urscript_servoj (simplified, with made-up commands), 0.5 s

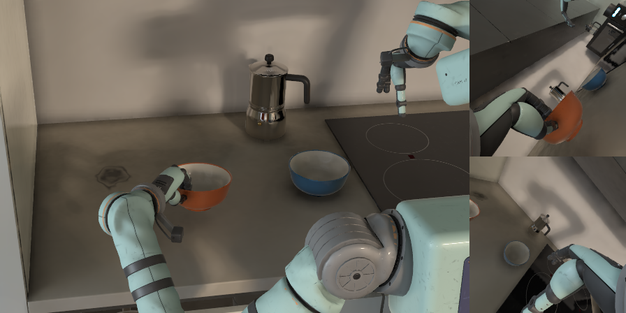R joints 143 40 -83 102 -113 104 -120, 401 52 1202, 0 0 -100, 100 0 0, 81, tips 13 -10 103, 18 89 104, 3 90 105. L joints 5 39 45 112 122 -84 -16, 431 427 1014, 56 -38 -73, -61 41 -68, 1, tips 12 -32 103, 17 -45 105, 4 -46 105. Torso joints 219. Camera -795 590 1820, 84 -18 -50, -19 -98 3
right: servoj([2.4964, 0.7034, -1.4568, 1.7871, -1.9734, 1.8072, -2.0907])
right: rq_move(0)
right: set_thumb([0.013, -0.010, 0.103])
right: set_index([0.018, 0.089, 0.104])
right: set_middle([0.003, 0.090, 0.105])
left: servoj([0.0863, 0.6853, 0.7840, 1.9513, 2.1350, -1.4687, -0.2774])
left: rq_move(253)
left: set_thumb([0.012, -0.032, 0.103])
left: set_index([0.017, -0.045, 0.105])
left: set_middle([0.004, -0.046, 0.105])
set_torso([0.219])

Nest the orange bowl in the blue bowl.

right: servoj([2.4977, 0.7045, -1.4560, 1.7885, -1.9727, 1.8081, -2.0905])
left: servoj([0.3267, 0.8366, 0.5402, 1.7955, 2.3765, -1.5623, -0.3027])
left: rq_move(255)
left: set_thumb([0.016, -0.055, 0.091])
left: set_index([0.016, -0.028, 0.096])
left: set_middle([0.004, -0.036, 0.100])
